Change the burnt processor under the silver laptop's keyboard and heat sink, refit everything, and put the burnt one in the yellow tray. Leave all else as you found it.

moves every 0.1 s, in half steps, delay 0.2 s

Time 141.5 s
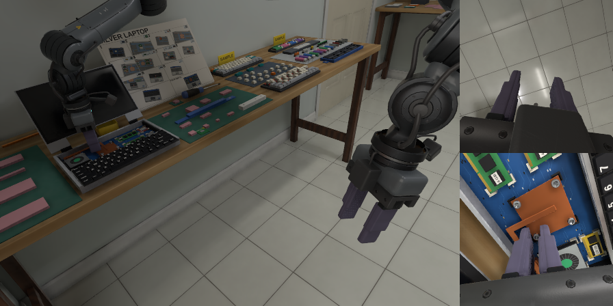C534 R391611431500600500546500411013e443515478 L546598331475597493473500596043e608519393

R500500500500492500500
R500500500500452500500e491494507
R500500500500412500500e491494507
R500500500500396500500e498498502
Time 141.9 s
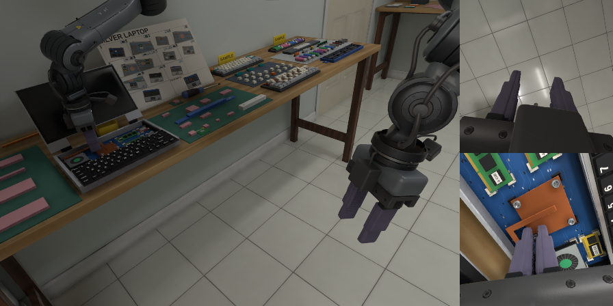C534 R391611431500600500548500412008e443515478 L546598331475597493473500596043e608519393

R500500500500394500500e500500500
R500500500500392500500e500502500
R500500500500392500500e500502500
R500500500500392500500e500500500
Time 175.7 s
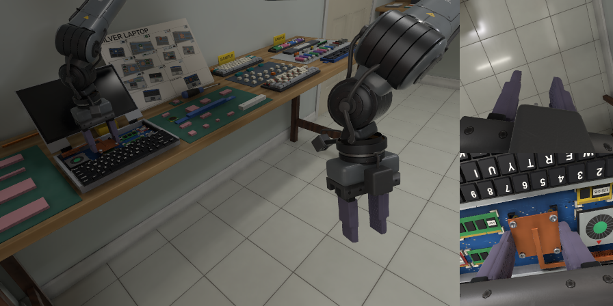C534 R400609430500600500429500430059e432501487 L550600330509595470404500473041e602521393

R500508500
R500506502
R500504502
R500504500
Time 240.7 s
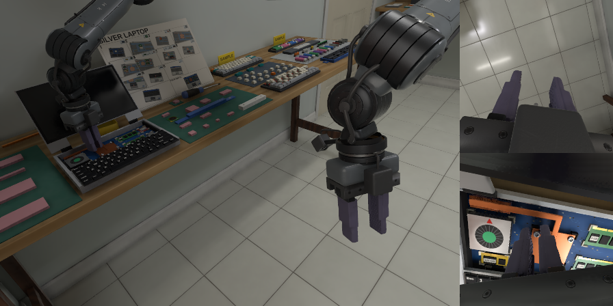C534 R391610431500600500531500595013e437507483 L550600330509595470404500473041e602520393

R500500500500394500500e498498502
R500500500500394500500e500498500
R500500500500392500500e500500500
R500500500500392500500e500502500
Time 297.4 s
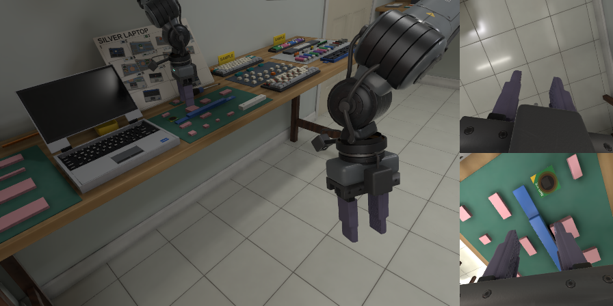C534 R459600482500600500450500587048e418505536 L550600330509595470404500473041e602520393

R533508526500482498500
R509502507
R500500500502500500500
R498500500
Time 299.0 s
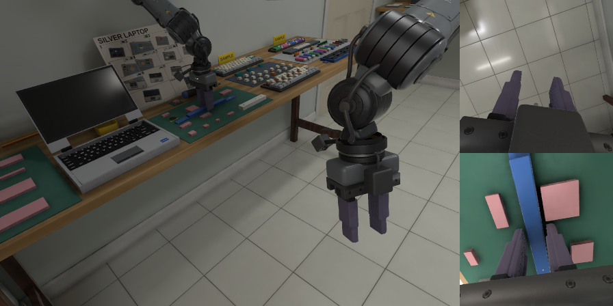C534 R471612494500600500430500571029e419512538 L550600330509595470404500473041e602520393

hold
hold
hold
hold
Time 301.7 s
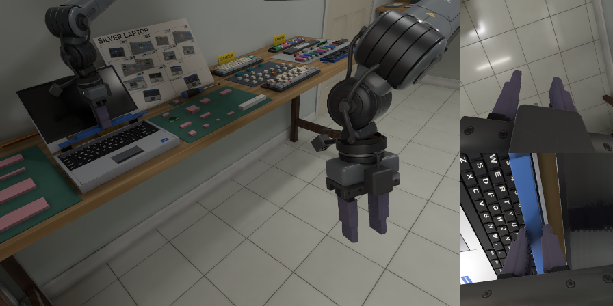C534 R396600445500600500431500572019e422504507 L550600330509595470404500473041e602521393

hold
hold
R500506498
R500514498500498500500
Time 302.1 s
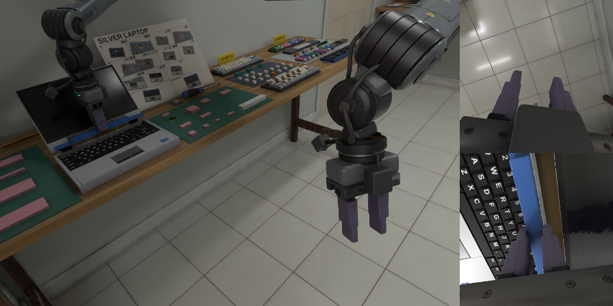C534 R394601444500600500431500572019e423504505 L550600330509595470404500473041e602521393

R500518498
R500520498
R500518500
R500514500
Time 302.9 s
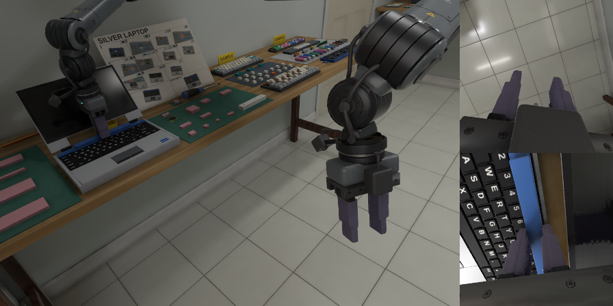C534 R394607443500600500430500571019e424507503 L550600330509595470404500473041e602521393

R495504505
R495502505
R495502507
hold
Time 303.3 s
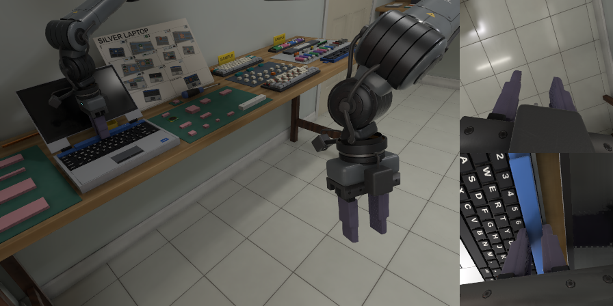C534 R394607444500600500430500571019e424507503 L550600330509595470404500473041e602521393

R498502504
R500504500
hold
hold
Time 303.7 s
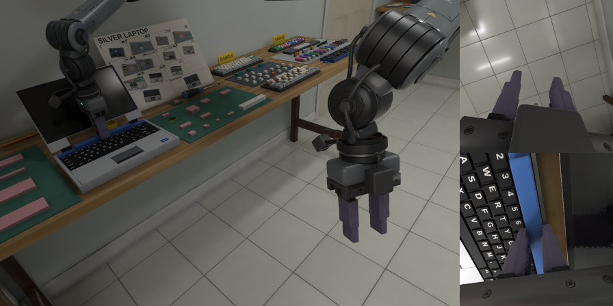C534 R394607444500600500430500571019e424508503 L550600330509595470404500473041e602521393

hold
R502508502
R504512502
R503518504
R505522505
R505526507
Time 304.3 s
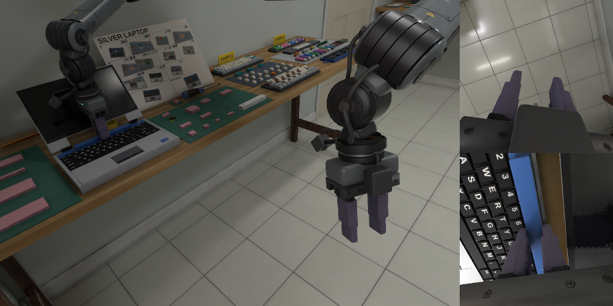C534 R394608444500600500430500571019e424508503 L550600330509595470404500473041e602521393

R505530507
R507532507
hold
R505526507
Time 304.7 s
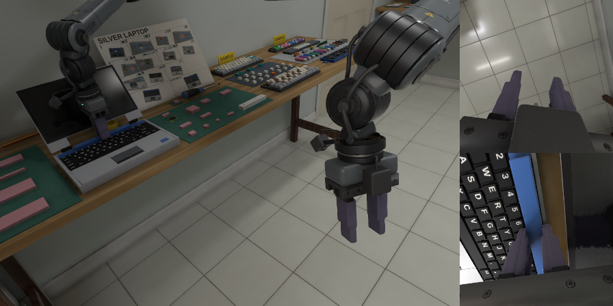C534 R394608444500600500430500571019e424508503 L549600330509595470404500473041e602521393

R503518504
R502508502
R502500500
R500498500
hold
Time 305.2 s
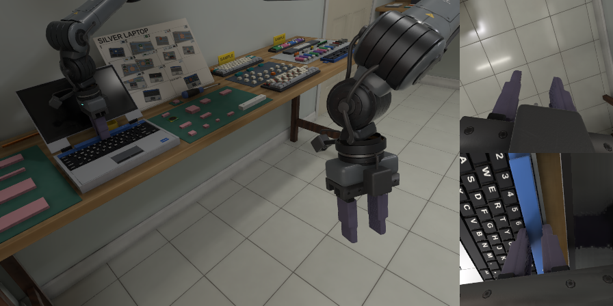C534 R394608444500600500430500571019e424508503 L550600330509595470404500473041e602521393

hold
R500498500500500500517
hold
hold
hold
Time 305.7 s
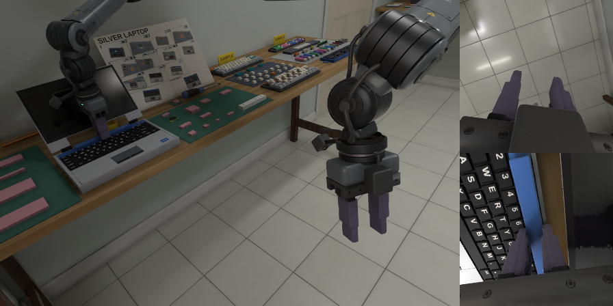C534 R394608444500600500430500571019e424508503 L550600330509595470404500473041e602521393

hold
hold
R502496500
R502472498
R502442496500500500505
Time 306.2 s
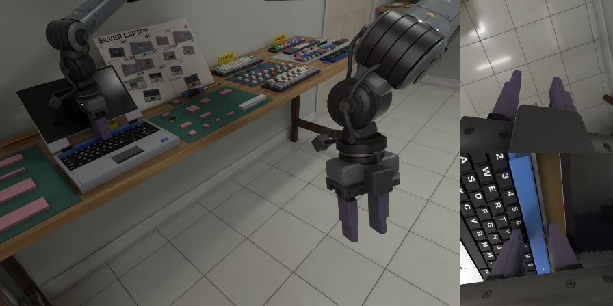C534 R394607444500600500430500571036e424508503 L550600330509595470404500473041e602521393

R496412503496500503500e477450535
R487392510491500507513e473438557
R479384522489500511500e475432573
R474382527488500515520e482436578
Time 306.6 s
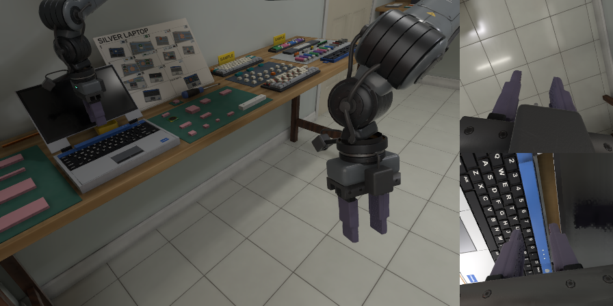C534 R393592444498600497430500571036e421501508 L550600330509595470404500473041e602521393

R465386534488500515500
R455402541488500513503
R437434554491500509500
R426464561493500507500
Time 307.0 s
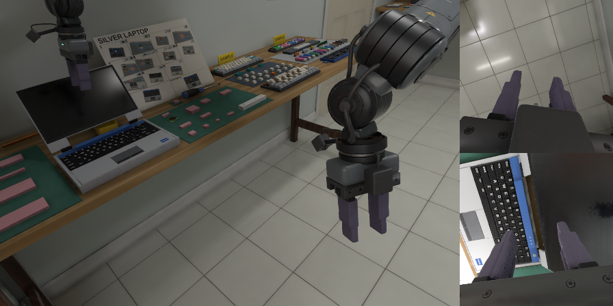C534 R386566450487598488430500571059e417487525 L550600330509595470404500473041e602520393

R433486554495500505500
R448494542496500503500
R468498526
R484500512
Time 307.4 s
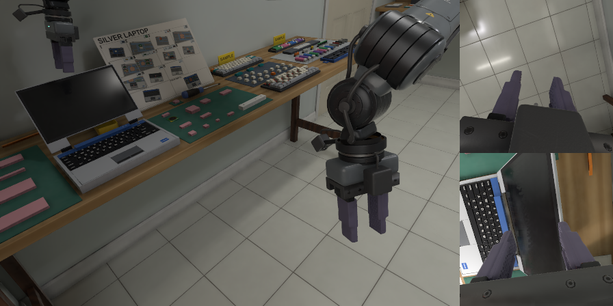C534 R372559462482597483430500571059e417486538 L550600330509595470404500473041e602520393

hold
R500500500
R500500500
hold
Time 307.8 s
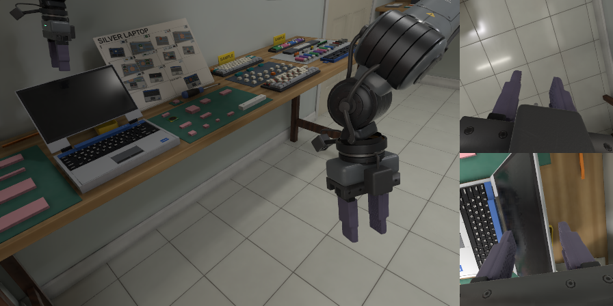C534 R368559465482597482430500571059e417486540 L550600330509595470404500473041e602520393

hold
R500530498
R500556498
R502552500
R502534498
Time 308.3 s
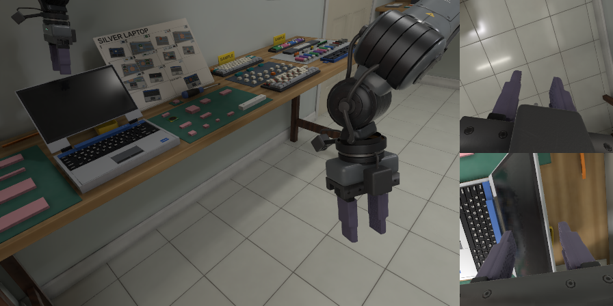C534 R368563465482597482430500571059e417487540 L550600330509595470404500473041e602520393

R512512487
R523492475
R530480470
R535472460
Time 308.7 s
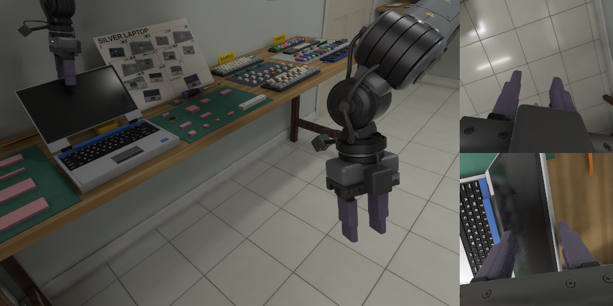C534 R370569463482597482430500571059e417489539 L550600330509595470404500473041e602520393

R540470453e501482480
R543470449
R545472449
R547476447
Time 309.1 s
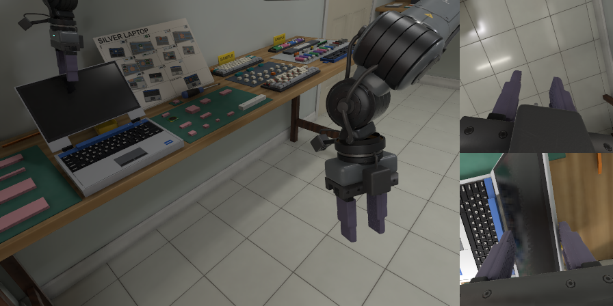C534 R377564457481597482430499572060e416487536 L550600330509595470404500473041e602521393

R549480446
R549484446
R549492448
R544494453e504484468
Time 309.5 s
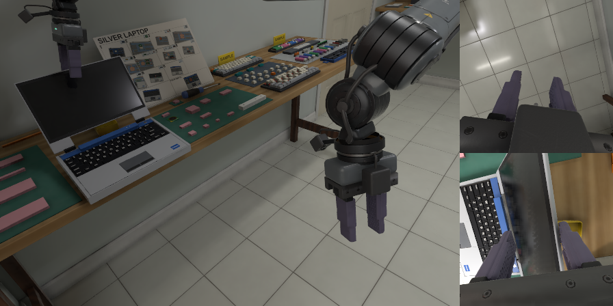C534 R386559447481597483430499572059e417485530 L549600330509595470404500473041e602521393

R535494462e504482468
R526494469e505486478
R510492487
R498482504
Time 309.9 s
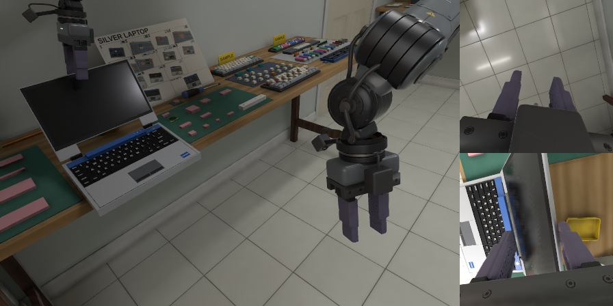C534 R394558439482597482430500571059e418483523 L550600330509595470404500473041e602520393

R486454514e502466516
R484438516e506446515
R489454511
hold
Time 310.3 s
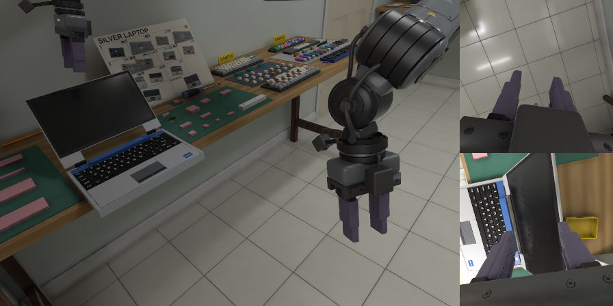C534 R393551440482597481430500571059e418479523 L550600330509595470404500473041e602521393

hold
hold
R524504515502528496500e504480499
R552512533505558493497e508464497
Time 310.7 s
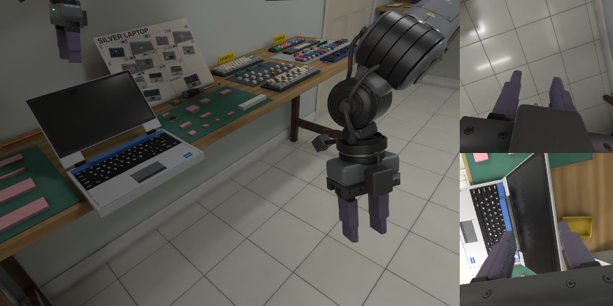C534 R392548441482597482430500571059e419474524 L550600330509595470404500473041e602521393

R571516543507578489500e511458491
R582520551506592485500e511464491
R588518552504596484500e508474501
R590520550500596482497e500494514
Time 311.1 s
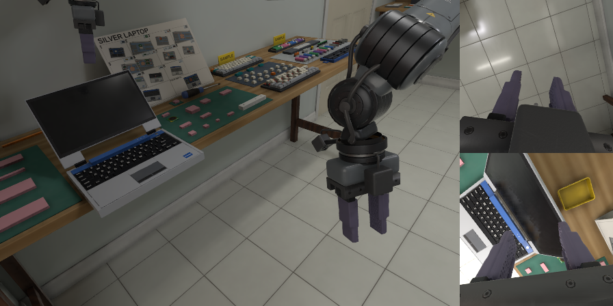C534 R404550448483598494470501595059e420468524 L550600330509595470404500473041e602520393

R589520548496596481500e497502526
R585524545494596483500e493512537
R575534542492596485500e490528547
R566542539490596487495e487544555
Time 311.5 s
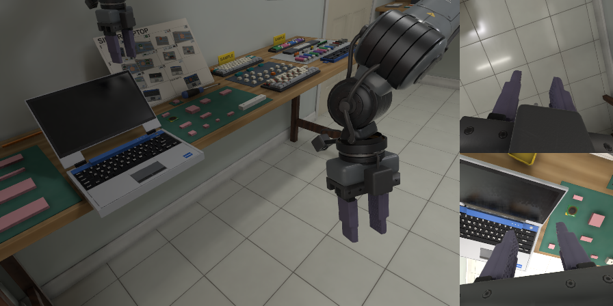C534 R424555459494600502542501591053e421465527 L550600330509595470404500473041e602520393

R554554533485596488500e488552561
R539564529483596490500e494550560
R527576528483596494500e497560554
R517584524482596498496e498564548
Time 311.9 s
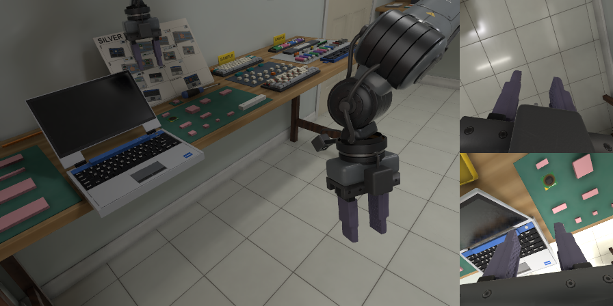C534 R437565468502600493592501539048e418473538 L550600330509595470404500473041e602520393

R509590523482596502500e500554534
R505592523481592504500e500542514
R501590520487576504500e499542492
R496586514494558503500e497550479
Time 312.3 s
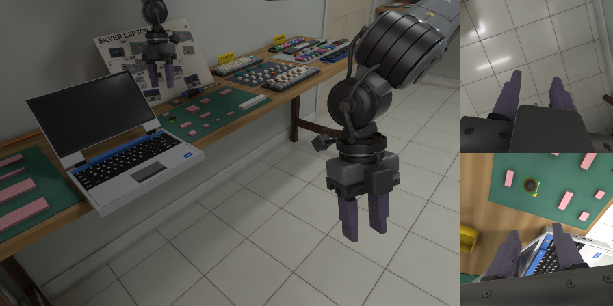C534 R440585473493598481594501466044e418486548 L550600330509595470404500473041e602521393

R495574507496540501500
R497556506498526502500
R498532504500514500500
R498516502500506500500
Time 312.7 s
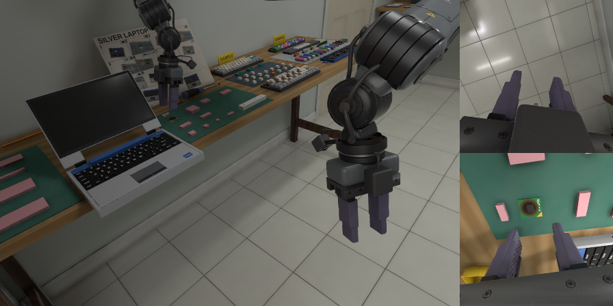C534 R440602476482597481573500432044e417496544 L550600330509595470404500473041e602521393

hold
hold
hold
R500514502500500500497
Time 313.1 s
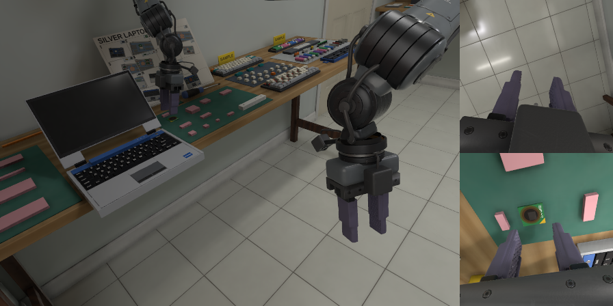C534 R440606476481597482570500428044e417498542 L550600330509595470404500473041e602521393

R498530504e504522502
R500532502
R500524502
R498514498500500500500
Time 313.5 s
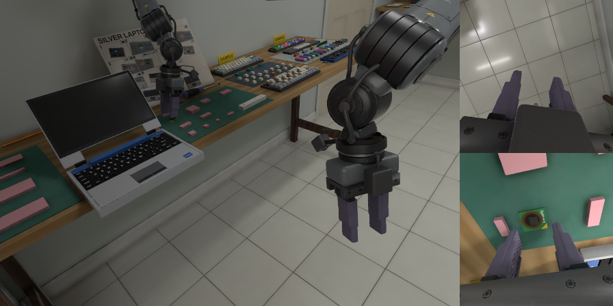C534 R439610477481597482570500428044e417500542 L550600330509595470404500473041e602521393

R500510500
hold
hold
hold
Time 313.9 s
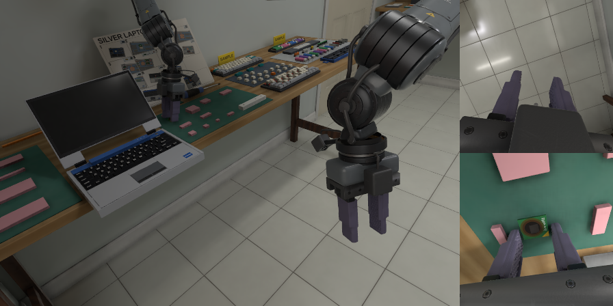C534 R439613477481597482570500428041e417502541 L550600330509595470404500473041e602521393

R500500500500500500491
R500500500
hold
hold
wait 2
